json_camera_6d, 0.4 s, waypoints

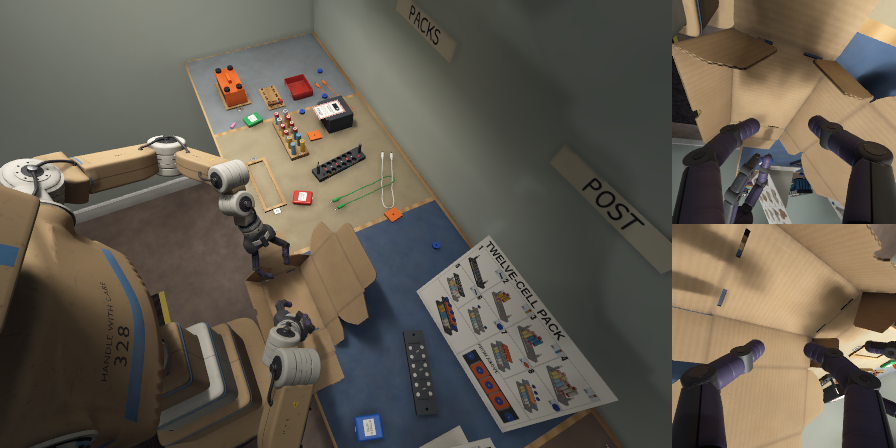R -107 240 916, 2 -5 100, -79 -61 -2, 37, tips 0 -27 146, 0 27 147. L -170 126 973, 34 75 56, 71 -60 38, 47, tips 0 32 146, 0 -31 147. Base. Camera 1869, 3 -50 -86
{"right": {"position": [-0.107, 0.240, 0.916], "rotation": [-0.608, 0.792, 0.055, -0.793, -0.608, -0.019], "gripper": 0.037, "thumb": [0.000, -0.027, 0.146], "index": [0.000, 0.027, 0.147]}, "left": {"position": [-0.170, 0.126, 0.973], "rotation": [-0.623, -0.269, 0.735, 0.705, -0.599, 0.378], "gripper": 0.047, "thumb": [0.000, 0.032, 0.146], "index": [0.000, -0.031, 0.147]}, "base": [0.000, 0.000, 0.000]}

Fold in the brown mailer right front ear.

{"right": {"position": [-0.100, 0.270, 0.892], "rotation": [-0.174, 0.984, 0.038, -0.983, -0.175, 0.053], "gripper": 0.037, "thumb": [0.000, -0.027, 0.146], "index": [0.000, 0.028, 0.147]}, "left": {"position": [-0.147, 0.186, 0.990], "rotation": [-0.816, -0.284, 0.503, 0.525, -0.729, 0.440], "gripper": 0.046, "thumb": [0.000, 0.031, 0.146], "index": [0.000, -0.031, 0.147]}, "base": [0.000, 0.000, 0.000]}
